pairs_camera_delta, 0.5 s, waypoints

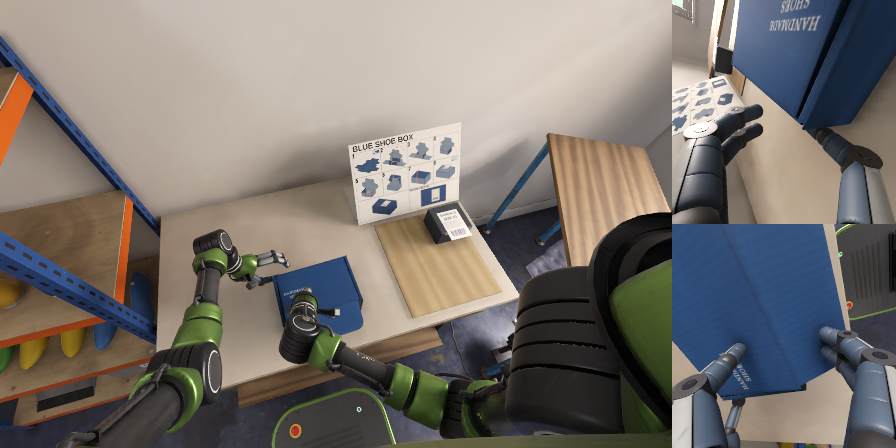R -77 257 867, -1 40 92, 1 92 -40, 81, tips 0 -51 146, 12 46 147, -12 49 147. L -175 143 968, 79 14 60, -46 77 43, 46, tips 0 32 146, 12 -31 147, -12 -31 146. Base. Head -16 56. Camera 972, 0 -56 -83

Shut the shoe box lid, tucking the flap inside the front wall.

R: position x=+6 y=-33 z=-49 rotation rx=+0.0 ry=-0.5 rz=+0.0 grip=+15 thumb thumb_x=+0 thumb_y=-8 thumb_z=+0 index index_x=+0 index_y=+9 index_z=+0 middle middle_x=+0 middle_y=+7 middle_z=-1 | L: position x=+0 y=+0 z=+0 rotation rx=+0.0 ry=+0.0 rz=-0.1 grip=-1 thumb thumb_x=+0 thumb_y=-1 thumb_z=+0 index index_x=+0 index_y=-1 index_z=+0 middle middle_x=+0 middle_y=+1 middle_z=+0 | base forward=+0 left=+0 turn_left=+0.0 | head pan=+0.1 tilt=+0.0
